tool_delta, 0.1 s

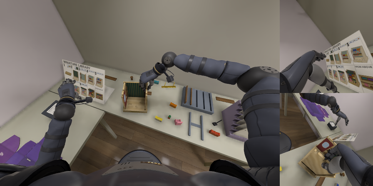R 40 451 385, 0 100 5, -99 1 -11, 3, tips 16 36 125, 22 55 125, 5 54 125, -13 50 121, -28 51 109. L -397 451 375, -27 77 58, 32 64 -69, 96, tips 15 12 123, 21 -106 124, 4 -106 125, -13 -107 122, -28 -104 102. Base. Head 0 52. Camera 666, 0 79 62, 100 0 0

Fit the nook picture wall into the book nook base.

R495498500500504500497t499520493i498486494m499498499r501496498l500500500 B500500500
